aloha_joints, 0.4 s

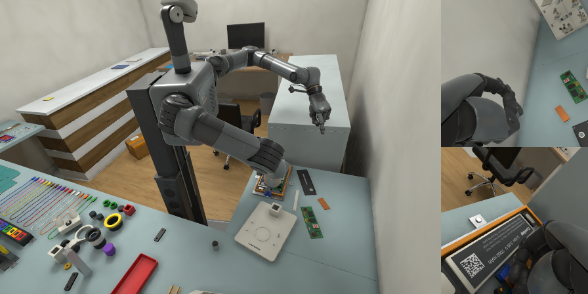R joints 70 25 -125 86 6 1 59, 378 74 19, 1 0 -100, -8 100 0, 0, tips 14 49 103, 24 44 105, 6 43 74, -13 40 66. L joints 55 75 -59 115 96 -45 -22, 563 149 315, 8 -4 -100, -39 92 -7, 0, tips 35 -77 94, 30 -110 121, 6 -40 64, -13 -37 59. Torso joints 791. Base. Camera 386 -788 877, -24 78 -58, 97 20 -12
[0.966, 1.307, -1.025, 2.001, 1.682, -0.781, -0.390, 0.00, 0.035, -0.077, 0.094, 0.030, -0.110, 0.121, 0.006, -0.040, 0.064, -0.013, -0.037, 0.059, 1.222, 0.438, -2.173, 1.509, 0.113, 0.014, 1.028, 0.00, 0.014, 0.049, 0.103, 0.024, 0.044, 0.105, 0.006, 0.043, 0.074, -0.013, 0.040, 0.066, 0.791, 0.000, 0.000, 0.000]

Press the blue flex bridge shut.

[0.967, 1.301, -1.025, 1.990, 1.686, -0.784, -0.396, 0.00, 0.035, -0.077, 0.094, 0.029, -0.110, 0.121, 0.006, -0.040, 0.064, -0.013, -0.037, 0.060, 1.150, 0.449, -2.135, 1.491, 0.111, -0.044, 1.032, 0.00, 0.018, 0.041, 0.108, 0.024, 0.051, 0.109, 0.006, 0.044, 0.075, -0.013, 0.040, 0.066, 0.791, 0.000, 0.000, 0.000]
